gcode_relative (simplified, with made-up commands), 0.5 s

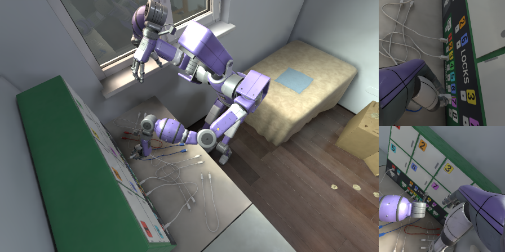R 391 -154 489, 0 0 -100, 100 0 0, 96, tips 15 -12 123, 21 106 124, 4 106 125, -13 107 122. L 664 -130 122, 66 -54 -52, -13 -76 64, 0, tips 14 -38 124, 16 -58 125, 6 -45 63, -10 -42 56. Base. Camera 717 407 1006, -36 -41 -84, -66 75 -7

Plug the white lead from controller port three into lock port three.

T2 G91 G1 X5.8 Y-0.7 Z-2.3 A-0.1 B0.2 C1.5 S0.0
